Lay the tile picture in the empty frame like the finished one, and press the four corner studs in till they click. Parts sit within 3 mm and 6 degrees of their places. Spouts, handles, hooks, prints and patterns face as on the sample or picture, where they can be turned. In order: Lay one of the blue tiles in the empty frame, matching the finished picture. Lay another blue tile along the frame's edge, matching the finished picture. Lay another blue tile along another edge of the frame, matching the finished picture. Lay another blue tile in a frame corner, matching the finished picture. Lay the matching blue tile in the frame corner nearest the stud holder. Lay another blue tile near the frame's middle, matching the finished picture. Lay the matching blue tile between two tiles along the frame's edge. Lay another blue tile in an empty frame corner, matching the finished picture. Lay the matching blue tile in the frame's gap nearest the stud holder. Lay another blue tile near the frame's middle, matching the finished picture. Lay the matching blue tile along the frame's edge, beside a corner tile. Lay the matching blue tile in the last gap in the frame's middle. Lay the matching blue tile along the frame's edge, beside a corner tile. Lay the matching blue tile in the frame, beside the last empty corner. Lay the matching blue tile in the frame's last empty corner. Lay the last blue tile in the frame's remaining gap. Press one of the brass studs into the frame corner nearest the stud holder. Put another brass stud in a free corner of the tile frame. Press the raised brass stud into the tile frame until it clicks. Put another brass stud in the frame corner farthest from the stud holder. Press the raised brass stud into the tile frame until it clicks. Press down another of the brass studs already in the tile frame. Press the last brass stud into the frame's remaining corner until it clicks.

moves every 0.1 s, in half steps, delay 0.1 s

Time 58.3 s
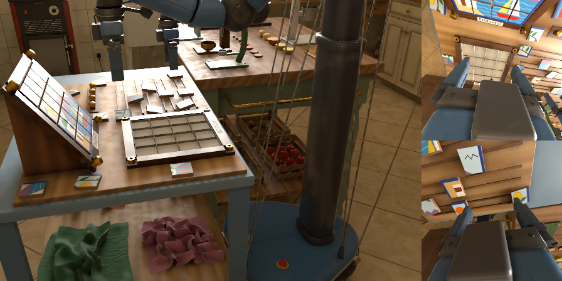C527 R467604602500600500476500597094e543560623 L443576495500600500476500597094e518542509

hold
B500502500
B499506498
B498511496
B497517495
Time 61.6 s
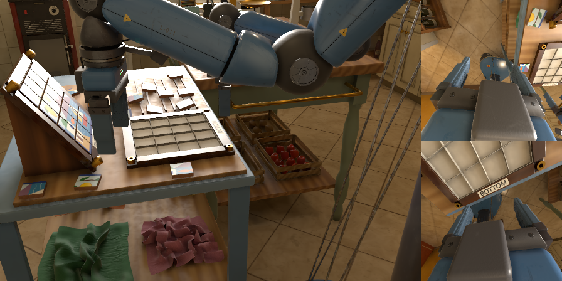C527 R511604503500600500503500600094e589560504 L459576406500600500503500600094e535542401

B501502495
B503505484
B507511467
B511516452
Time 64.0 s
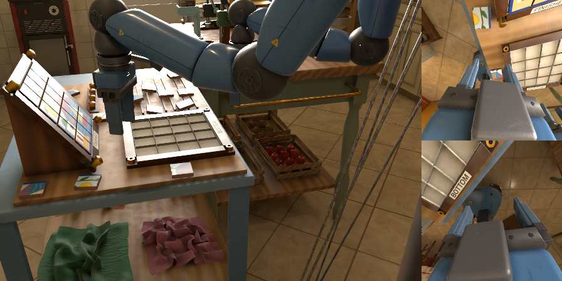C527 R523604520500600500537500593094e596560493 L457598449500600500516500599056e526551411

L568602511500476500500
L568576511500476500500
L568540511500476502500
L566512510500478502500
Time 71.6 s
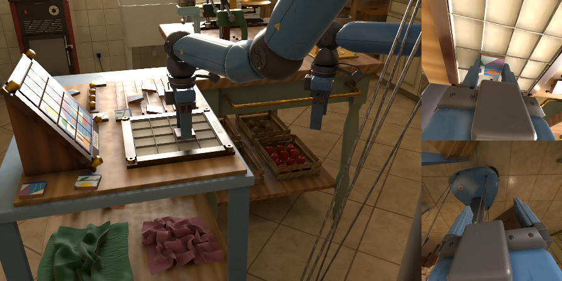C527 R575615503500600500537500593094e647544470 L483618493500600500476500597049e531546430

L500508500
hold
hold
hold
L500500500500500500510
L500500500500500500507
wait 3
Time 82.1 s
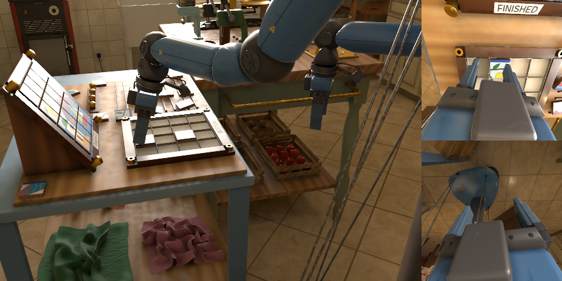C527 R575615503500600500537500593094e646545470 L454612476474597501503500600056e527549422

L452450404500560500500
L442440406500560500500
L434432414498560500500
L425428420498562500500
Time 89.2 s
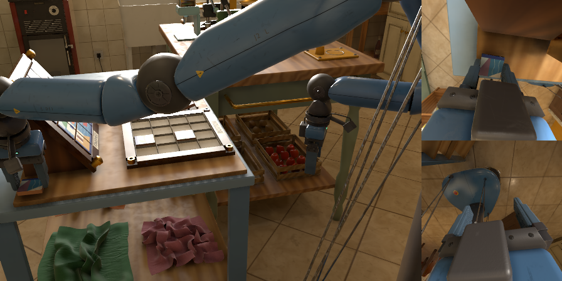C527 R575648503500600500537500593094e647578470 L403617435496597525598500518049e484550406

R500452500e500460500 L502452500e502464500
R500458500e500460500 L500458500e500462500
R500462500e500460500 L500462500e500460500
R500462500e500460500 L500462500e500460500
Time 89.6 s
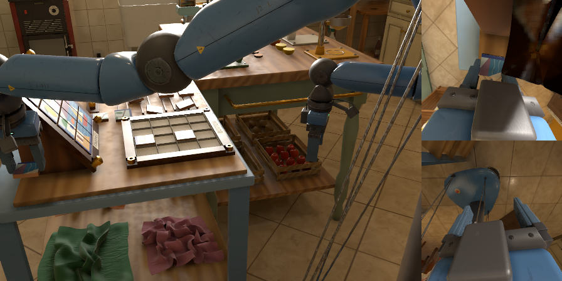C527 R575638503500600500537500593094e647569470 L403607435495597525598500518049e484542406

R500462500e500460500 L500462500e500460500
R500460500e500460500 L500460500e500460500
R500468500e498462502 L500468500e500460500
R500482500e498470502 L502482500e498468500
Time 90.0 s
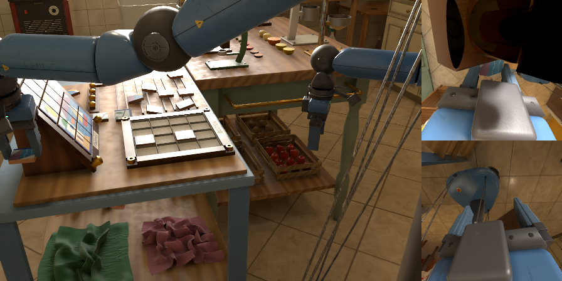C527 R575629503500600500537500593094e647560470 L403598435495597525598500518049e484533406

hold
hold
hold
hold
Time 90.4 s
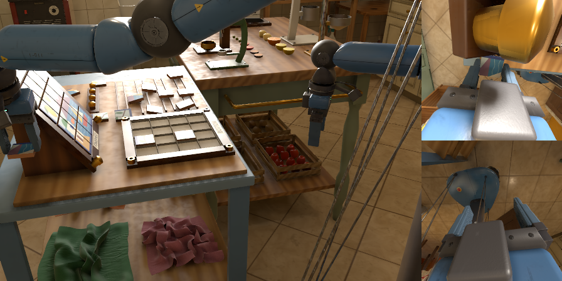C527 R575627503500600500537500593094e647557470 L403596435496597525598500517049e484529406

hold
L506498501
L516498500
L541502501
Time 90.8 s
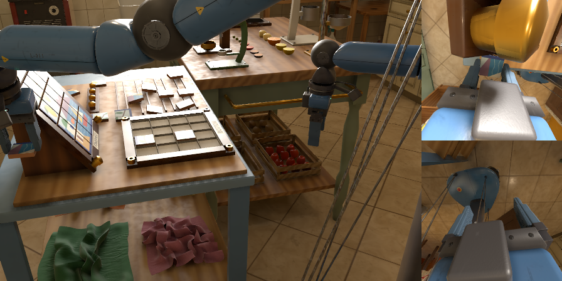C527 R575627503500600500537500593094e647557470 L405596435495597525598500518049e486532406

L564502504500498500500
L588504507
L603506510
L613512518
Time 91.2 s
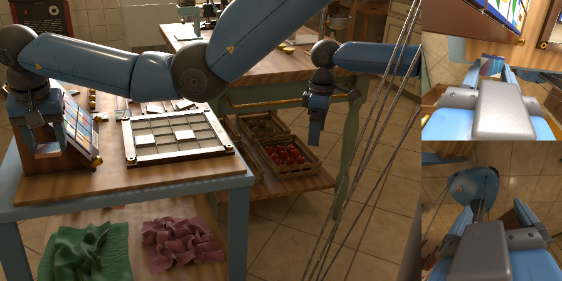C527 R575627503500600500537500593094e647557470 L419597436495597525598501519049e498546405

L615516528500498500500
L610518545
L604520561
L593522578
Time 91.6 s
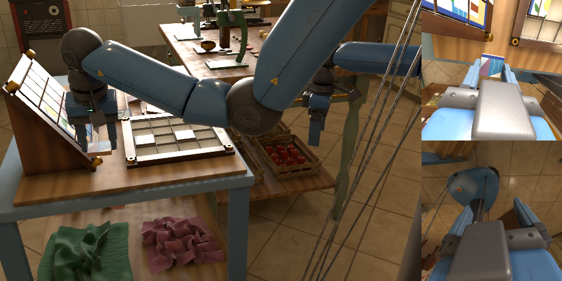C527 R575627503500600500537500593094e647557470 L447601446494597525598501520049e523563405

L580522591500498498500
L565522600
L555522607502498500500
L547522610
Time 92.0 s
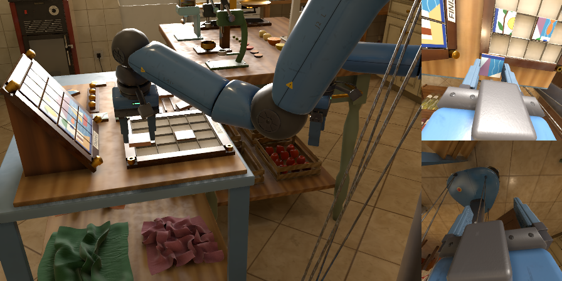C527 R575627503500600500537500593094e647557470 L460605464494597524598501521049e530565409

R500500500 L541520612
L536518615502498500500
L534516615
L532514616500498500500
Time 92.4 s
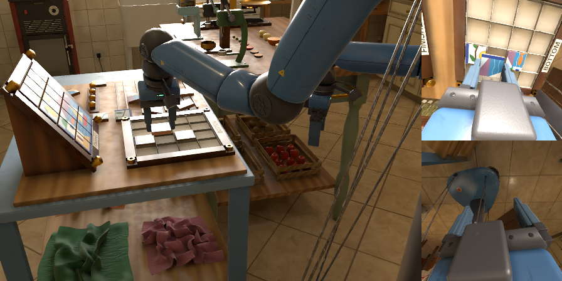C527 R575627503500600500537500593094e647557470 L470610493494597525597500522049e530562422

L528512615
L523508603
L519506586
L513502557502498500500
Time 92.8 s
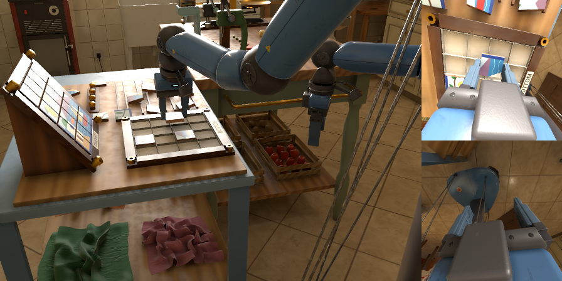C527 R575627503500600500537500593094e647557470 L476613515494597524597500523049e527553437

L507500529
L501500512
hold
hold
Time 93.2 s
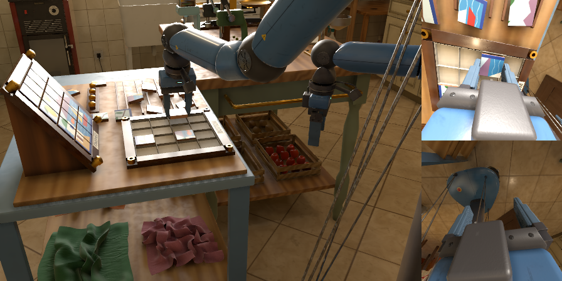C527 R575627503500600500537500593094e647557470 L477613520494597525597500524049e526551440

hold
L502506498
L502514498500500502500
L502518498
L502518500
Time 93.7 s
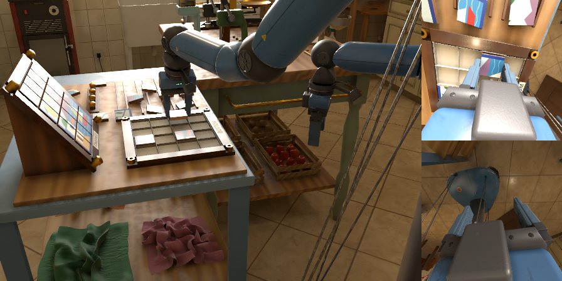C527 R575627503500600500537500593094e647557470 L477615519493597525597501524049e527551439

L502514500
L500508500
hold
hold
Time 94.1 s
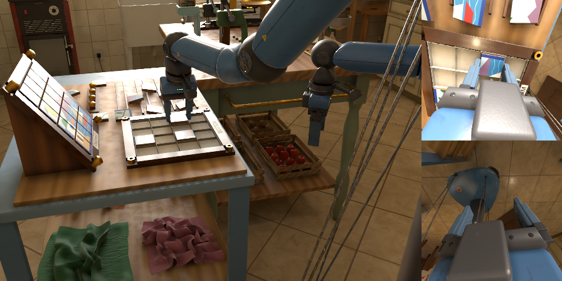C527 R575627503500600500537500593094e647557470 L477618519493597525597501524049e527551440

R500500500500500500462 L500500500500500500510
L500500500500500500507
hold
hold
hold
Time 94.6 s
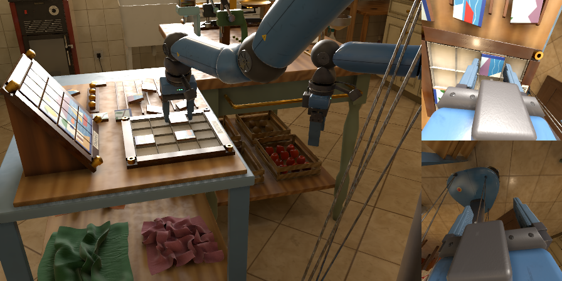C527 R575627503500600500537500593086e646557470 L477618519493597525597501524056e527551440

hold
L500498500
hold
R500496500 L500498500
R500484500 L500494500
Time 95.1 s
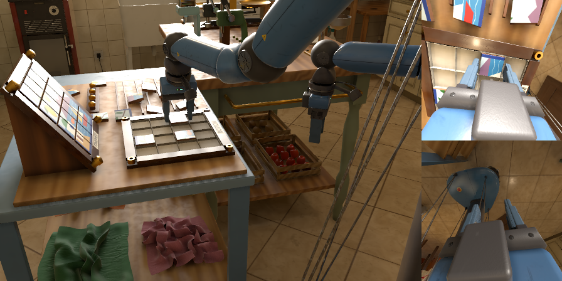C527 R575627503500600500537500593056e646557470 L477618519493597525597501524056e527551440

R500470500 L502486498
R494452501500498500500 L503478493500498500500
R483442506500496502500 L507476484498496498500
R458448513501494504500 L518478459496488499500
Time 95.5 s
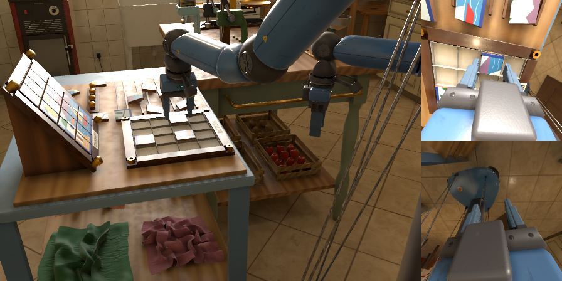C527 R574619504500600500536500593056e646557470 L478615518493597525597501525056e528552438

R429462522501490504500 L530484434496482499500
R402480530501486506500 L542494411495478497500
R385494536501484506500 L546498395493476497500
R376498540502484508500 L550502386493476497500
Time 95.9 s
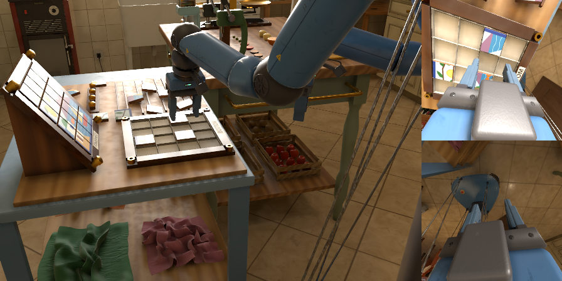C527 R556612509496600501528501596056e629567480 L485612502491597520592500538056e538564423

R374498540502484508500 L554502383493476495500
R377498538502484508500 L554502383493474495500
R377498538502484508500 L554502385493474495500
R378500540500486508500 L556502385493476495500
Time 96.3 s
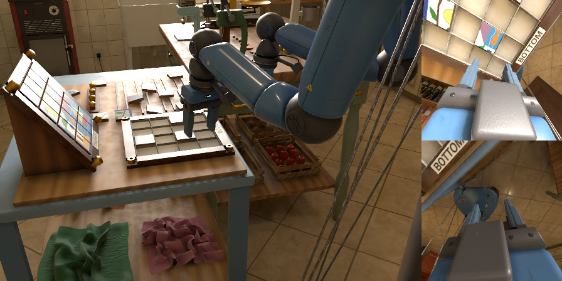C527 R532612517491600501517501599056e610572488 L495612480490598515585500553056e547570409

R376500540500486508500 L554502385493476495500
R376498540500484508500 L554502385493474495500
R375498538500484510500 L554502383495474495500
R377498538500484510500 L556502383495474495500
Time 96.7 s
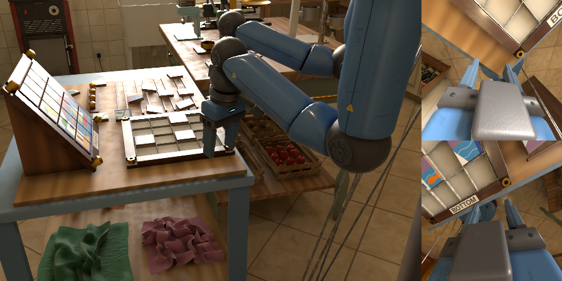C527 R501612527485599499504502600056e580570500 L509612452491599508572500570056e566572385

R377500538500484508500 L556502385494476493500
R378502540500486508500 L556500385494476493500
R381504537500486508500 L555500387495474495500
R399508533500486508500 L555504387495474495500
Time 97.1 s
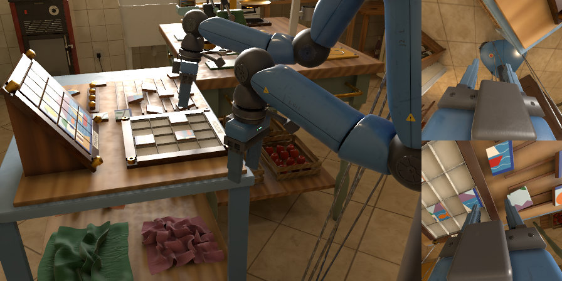C527 R474612535480598496492502600056e557560509 L521612427495600504557500582056e585567370

R420510526500488508500 L553506390494476493500
R450510515499492506500 L547508406496478493500
R475508510501496504500 L539508426497480495500
R493506504500498502500 L524508454497486497500
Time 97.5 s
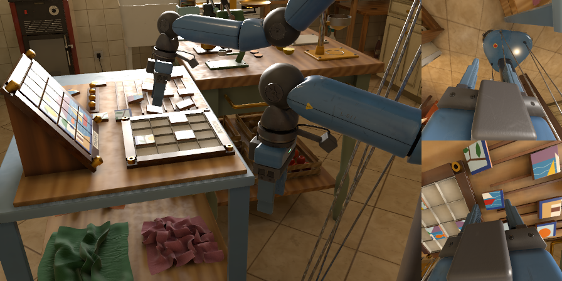C527 R459613540476597494484503599056e547552513 L530613407499600501543500590056e602559370

L511506477498492498500
L504504489
hold
hold
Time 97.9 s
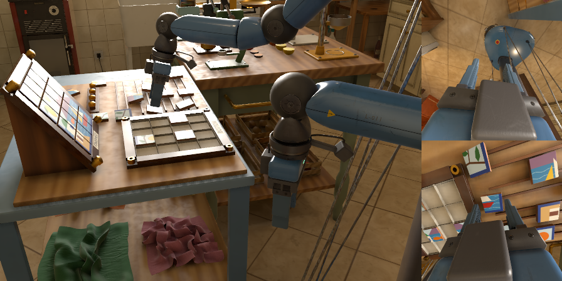C527 R458614540475597493483502599056e546551514 L534614400500600500537500593056e610556375

hold
hold
hold
hold
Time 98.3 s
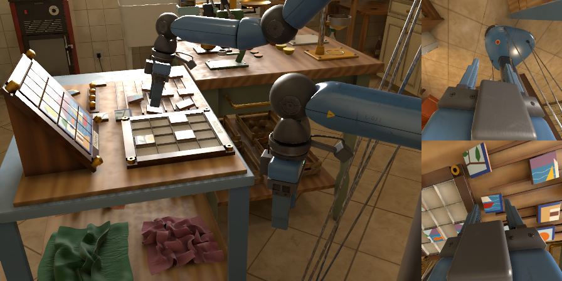C527 R458614540475597494483502599056e546551514 L534614400500600500537500593056e610556375

R500500502
hold
hold
hold
R496508499501502504500
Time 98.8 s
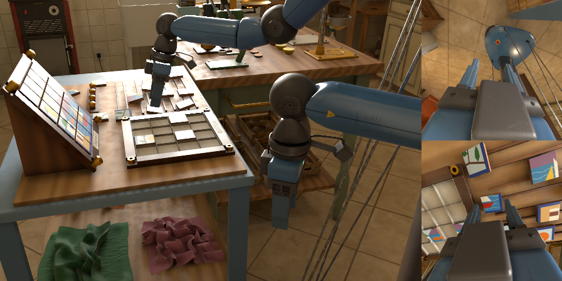C527 R458614540475597494483502599056e546551514 L534614400500600500537500593056e610556375

R489518498503502505500
R491522498503502503500
R496520499
R498516498
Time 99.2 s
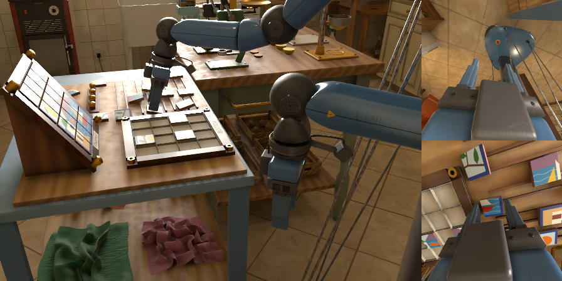C527 R456618540473596495485500599056e546551513 L534614400500600500537500593056e610556375

R500510500
R500506500
hold
R500498500
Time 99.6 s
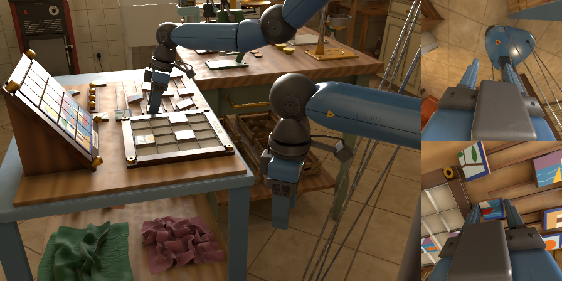C527 R456620540473596495485500599056e545551513 L534614400500600500537500593056e610556375

hold
R500500500500500500490
R500500500
hold
hold
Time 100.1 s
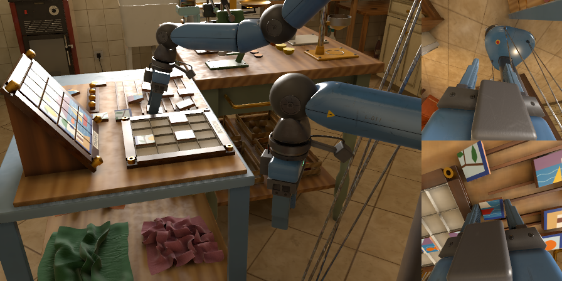C527 R456620540473596495485500599055e545551513 L534614400500600500537500593056e610556375

hold
hold
R500498500
R500488500
R502478500
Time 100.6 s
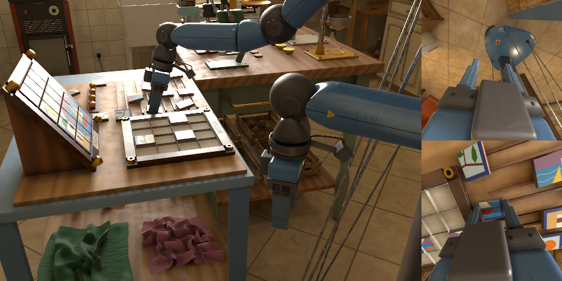C527 R456619540473596495485500599049e545551513 L534614400500600500537500593056e610556375

R507468496
R518460490501498496500
R542464476503496487500
R568476464504494483500
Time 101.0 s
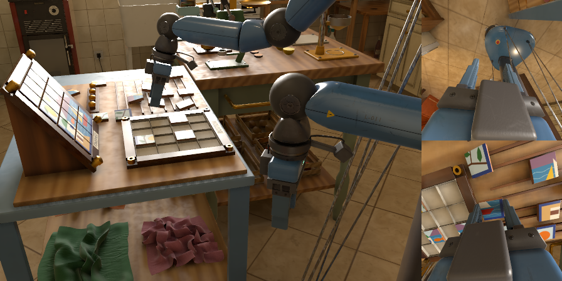C527 R461612537477597496483500599049e549554511 L534614400500600500537500593056e610556375

R593492450503494479500
R608504443503494477500
R603514446503494477500
R583518457503494479500
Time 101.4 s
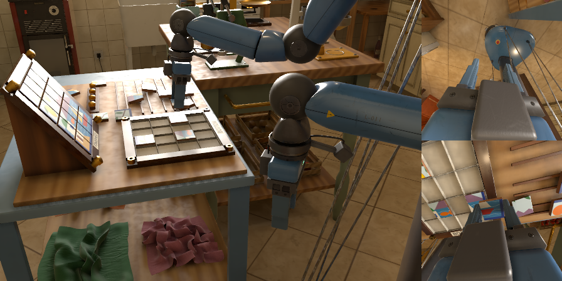C527 R482612526492600498479500598049e562563503 L534614400500600500537500593056e610556375

R552516474503496485500
R526512486502498491500
R511508493
hold
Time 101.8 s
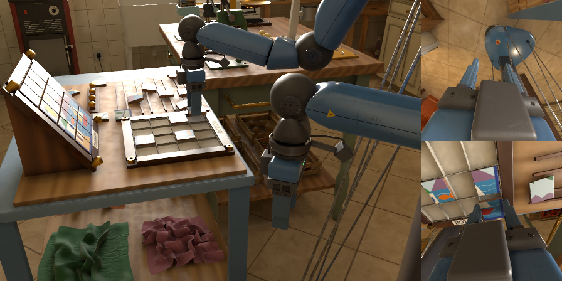C527 R489614522500600500477500597049e566565501 L534614400500600500537500593056e610556375

hold
hold
R498504500
R498512500
R498514500
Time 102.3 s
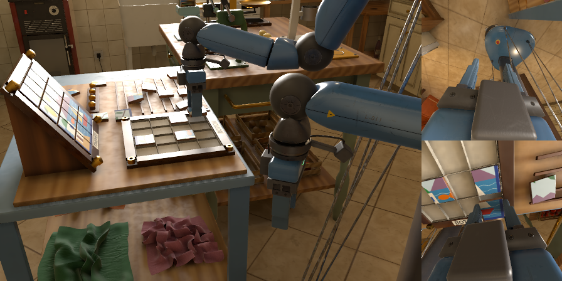C527 R489615522500600500477500597049e566565501 L534614400500600500537500593056e610556375

R500514498
R500510498
R500508500
hold
